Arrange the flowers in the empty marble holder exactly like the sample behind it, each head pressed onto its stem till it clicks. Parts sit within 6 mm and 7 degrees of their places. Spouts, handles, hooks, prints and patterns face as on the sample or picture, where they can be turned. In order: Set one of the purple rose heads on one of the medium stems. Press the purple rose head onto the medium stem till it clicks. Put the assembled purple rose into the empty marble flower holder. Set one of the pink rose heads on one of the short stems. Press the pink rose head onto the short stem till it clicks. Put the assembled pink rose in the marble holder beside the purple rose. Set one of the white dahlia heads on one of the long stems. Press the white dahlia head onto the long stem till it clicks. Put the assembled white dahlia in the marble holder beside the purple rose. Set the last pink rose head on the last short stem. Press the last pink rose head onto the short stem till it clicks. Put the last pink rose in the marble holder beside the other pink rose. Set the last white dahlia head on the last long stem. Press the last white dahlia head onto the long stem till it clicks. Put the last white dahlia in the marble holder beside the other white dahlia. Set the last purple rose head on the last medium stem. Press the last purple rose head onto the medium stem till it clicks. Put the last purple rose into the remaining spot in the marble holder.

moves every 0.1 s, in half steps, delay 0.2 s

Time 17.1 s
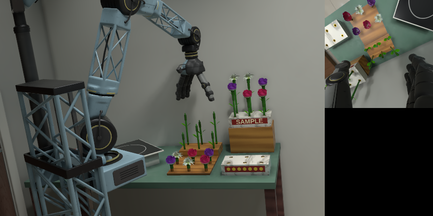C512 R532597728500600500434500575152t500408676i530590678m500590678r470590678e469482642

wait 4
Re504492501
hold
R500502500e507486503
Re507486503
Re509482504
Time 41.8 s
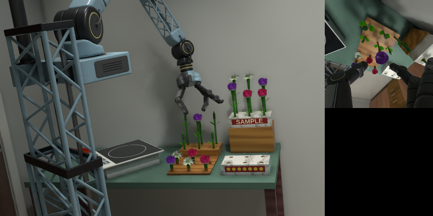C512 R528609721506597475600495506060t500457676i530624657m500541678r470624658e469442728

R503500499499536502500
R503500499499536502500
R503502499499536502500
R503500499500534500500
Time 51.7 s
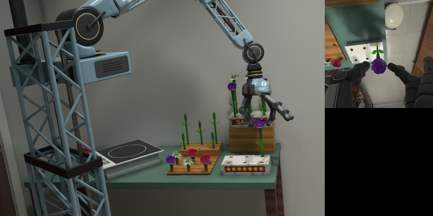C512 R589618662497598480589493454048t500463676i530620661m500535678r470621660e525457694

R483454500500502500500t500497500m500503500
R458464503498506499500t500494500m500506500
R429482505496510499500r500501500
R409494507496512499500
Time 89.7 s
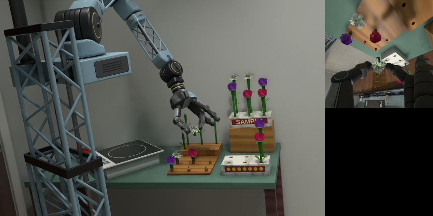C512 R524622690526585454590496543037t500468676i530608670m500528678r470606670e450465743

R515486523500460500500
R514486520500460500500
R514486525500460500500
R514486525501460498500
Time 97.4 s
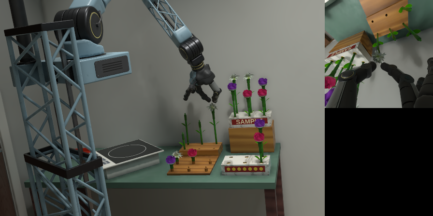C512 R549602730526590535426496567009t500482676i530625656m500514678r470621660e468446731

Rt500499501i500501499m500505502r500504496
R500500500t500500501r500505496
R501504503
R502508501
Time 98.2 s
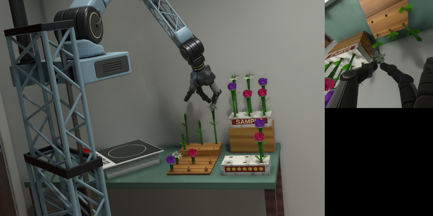C512 R549603730525590535426495567005t500484676i530623658m500513678r470625657e469447731

R501512498
R500514500
R500516500t500501499m500498500
R500518500m500496499
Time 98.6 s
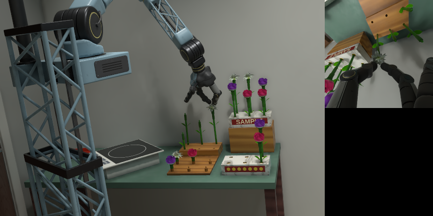C512 R549604730526590535426495567008t500484676i530623658m500515678r470625657e470448731

R500518500m500494499
R499518502m500493498
Rt500504499i500500499m500488496r500497502
Rt500505498i500498502m500487495r500495504
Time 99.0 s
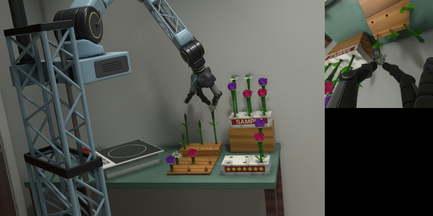C512 R550605730526590535426495567013t500483676i530623658m500520680r470625657e470449732

Ri500497503r500493506
Rt500505499i500498501r500494505
Ri500499501r500494505
R500516500i500499501
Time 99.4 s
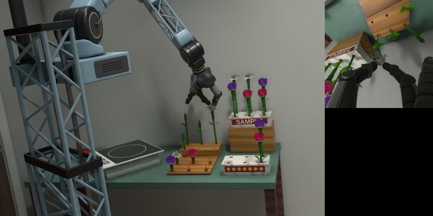C512 R550605730526590535426495567013t500484675i530620661m500520680r470621660e470449732

Ri500497502
R499522502i500499500
R499526502i500501499
Ri500499501
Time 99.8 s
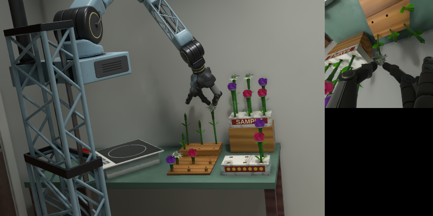C512 R550605730526590535426496567013t500484675i530618663m500520679r470615665e470449732

Rt500506499i500497502m500485495r500499500
Rt500506498i500495503m500483494r500498501
hold
Rt500508498i500497502m500481494r500497502
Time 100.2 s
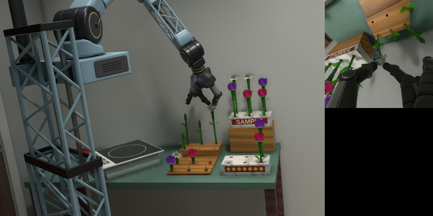C512 R550605730526590535426496567014t500484675i530617664m500521679r470614665e470450732

Ri500497503m500480493
Rt500509497i500496503m500479492r500496503
R499520502t500510497i500496503m500477492r500496503
R499516502r500497502
R499510502t500501499i500502498m500487495r500502498
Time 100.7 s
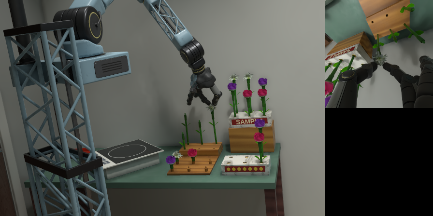C512 R550605730526590535426495567014t500484675i530611667m500521679r470611667e470450732

R499502502t500485501i500510492m500505498r500511492
R499496502t500480501i500515489m500518499r500514489
R500490500t500477501i500512491m500523500r500513490
R501486498504500501500t500475500i500508494m500518500r500508494
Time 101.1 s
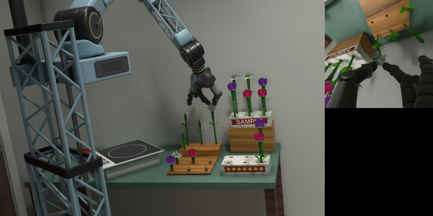C512 R549605730526590535426495567013t500482675i530611667m500519678r470611667e470449732

R503484499507500505500t500485500m500508500
R504486500509500505500t500494500i500503497m500502500
R504488501510500506500t500501500i500502498
R500492500509500505500
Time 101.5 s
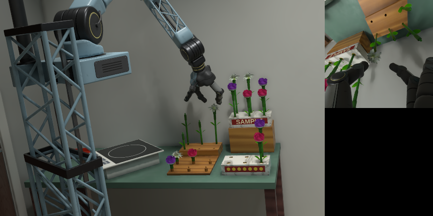C512 R549603730524590537426493567060t500456676i530623658m500540678r470625657e471446730

R501496498509500505500i500502498
Re511506498
hold
hold
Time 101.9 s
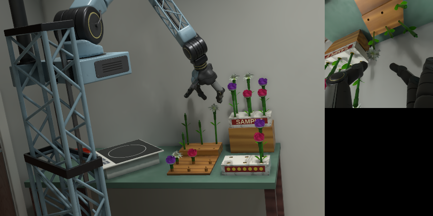C512 R550601730521588542426486566060t500457676i530623659m500541678r470625657e476444727

hold
R501502492i500503497
R504506484
R504514484
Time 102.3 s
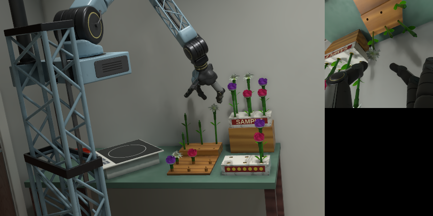C512 R550601730521588543426485566060t500457676i530623659m500541678r470625657e476445727

R502522488
R500532494
R501536498
R500532500
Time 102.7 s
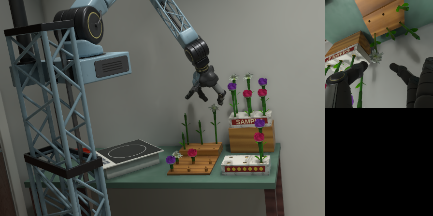C512 R551603727521588543426485566060t500457676i530622659m500541678r470625657e478448727

R500526500t500502500i500502498m500498500
R500518500t500505500m500495500
R500510500
Rt500505500m500495500
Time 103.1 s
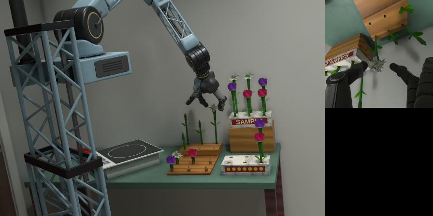C512 R551610727521588543426485566060t500457676i530622659m500540678r470625657e480454729

Rt500505500m500495500
Rt500505500m500495500
Rt500505500m500495500
Rt500505500m500495500
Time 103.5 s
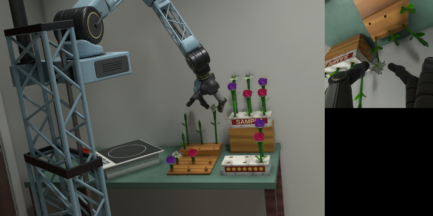C512 R551611727521588543426485566049t500462676i530621660m500535678r470625657e481455730

Rt500505500m500495500
Rt500502499m500496499r500499501
Rt500504499i500499501m500492498r500495504
Ri500495504r500492507
Rt500506499i500493505m500491498r500492507
Ri500493505r500492506
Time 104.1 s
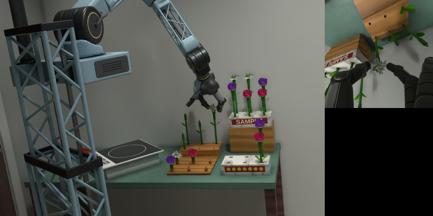C512 R551611727521588543426485566041t500466676i530621660m500531678r470623658e481455730

Ri500493505r500493505
Ri500492505
R496498509494500498500i500492505r500494504
R492494520489500496500i500494504r500493504
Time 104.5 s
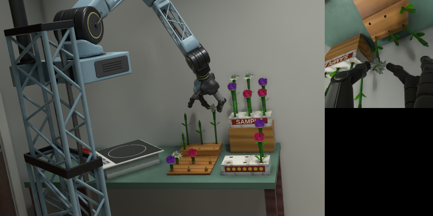C512 R551611727521588543426485566040t500467676i530613666m500530678r470613666e481455730

R491484518i500494503
R495468507r500495503e475474497
R503442497r500495503
R504418495i500498501r500495503
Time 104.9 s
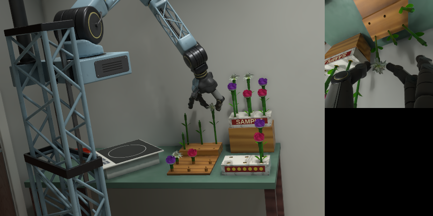C512 R549610730522589539426490566040t500467676i530605672m500530678r470606671e476453731

R506400485
R511398472498498499500
R519414458e494426450
R520436454500502500500
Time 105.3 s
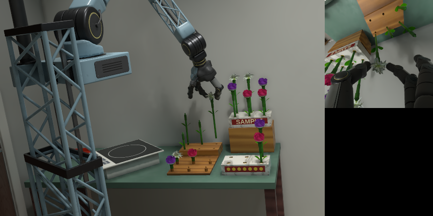C512 R550594729523589539426490566040t500467676i530601673m500530678r470601674e472438725

R517460457500516500500
R516474463500530500500
R513482466500538500500
R512486470500540500500
